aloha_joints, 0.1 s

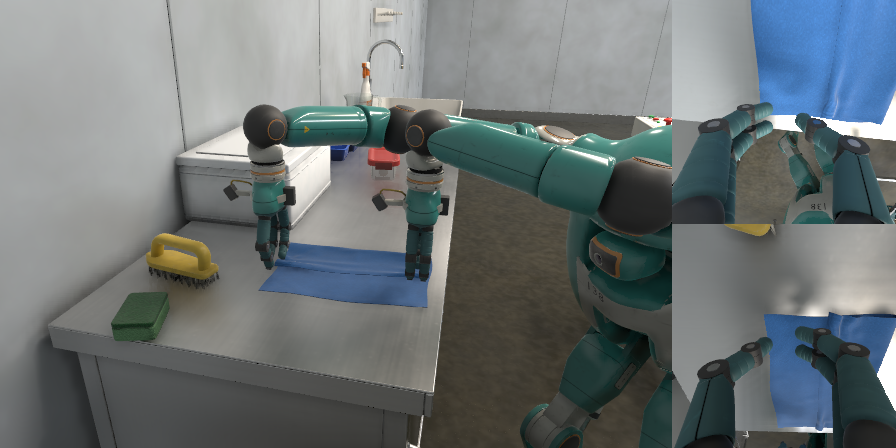R joints 120 57 -81 40 -81 96 -39, 674 -346 59, 1 2 -100, -66 -75 -2, 25, tips 0 -21 145, 12 20 147, -12 20 146. L joints 132 11 -73 59 -81 95 -54, 474 -177 61, 1 0 -100, -66 -75 0, 24, tips 0 21 146, 12 -20 147, -12 -20 147. Torso joints 371. Camera 982 408 462, -47 -79 -39, -86 51 0
[2.309, 0.186, -1.277, 1.028, -1.407, 1.667, -0.941, 0.19, 0.000, 0.021, 0.146, 0.012, -0.020, 0.147, -0.012, -0.020, 0.147, 2.097, 1.003, -1.416, 0.705, -1.408, 1.683, -0.676, 0.19, 0.000, -0.021, 0.145, 0.012, 0.020, 0.147, -0.012, 0.020, 0.146, 0.371]

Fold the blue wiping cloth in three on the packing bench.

[2.307, 0.183, -1.280, 1.027, -1.409, 1.665, -0.941, 0.20, 0.000, 0.021, 0.146, 0.012, -0.020, 0.147, -0.012, -0.020, 0.147, 2.092, 1.008, -1.415, 0.713, -1.407, 1.677, -0.673, 0.20, 0.000, -0.021, 0.145, 0.012, 0.020, 0.146, -0.012, 0.020, 0.146, 0.371]
